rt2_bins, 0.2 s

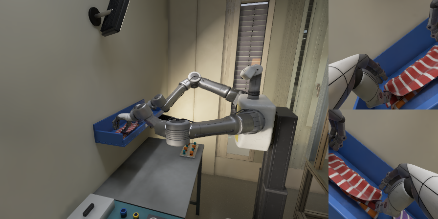R 835 27 391, 39 7 -92, 90 16 40, 30, tips 15 28 134, 25 74 135, 6 74 135, -12 74 131. L 835 235 391, 40 -2 -91, -91 4 -40, 30, tips 15 -28 134, 24 -74 135, 6 -74 135, -11 -74 131. Base. Camera 216 1178 831, 31 -91 -28, -95 -32 -1

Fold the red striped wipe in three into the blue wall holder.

0 127 128 135 128 129 127 182 128 128 128 128 128 128 128 128 128 128 128 128 127 127 135 128 129 127 181 128 128 128 128 128 128 128 128 128 128 128 128 128 128 128
